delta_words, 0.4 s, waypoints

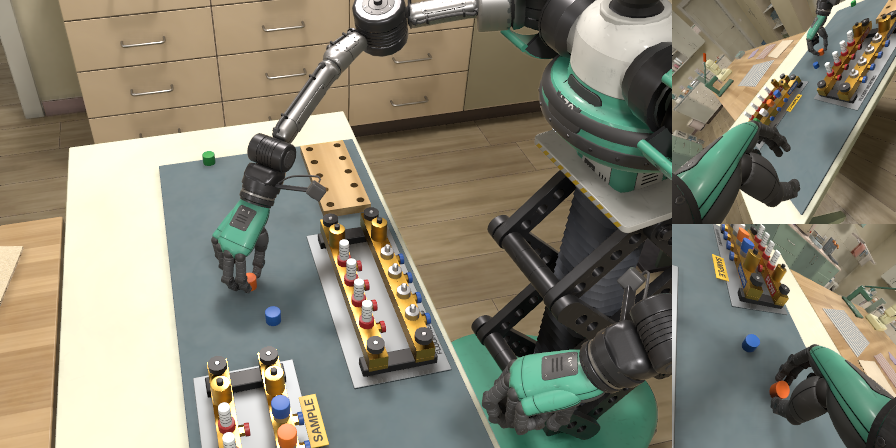R -153 916 936, -1 100 -1, -53 -1 -85, 22, tips 15 27 125, 24 64 125, 6 64 125, -10 40 67, -22 39 60. L 231 775 550, 0 100 1, 98 0 -20, 42, tips 15 -18 124, 24 -75 126, 6 -75 125, -9 -40 66, -21 -39 60. Base. Camera 945, 0 65 76, 100 0 0

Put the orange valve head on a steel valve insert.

R right 3 up 18 close 17t501512497i499493498m500495498r500500495l501501496 L right 0 close 1t500500500i499501500m500500500r500500500l500500500 B500500500
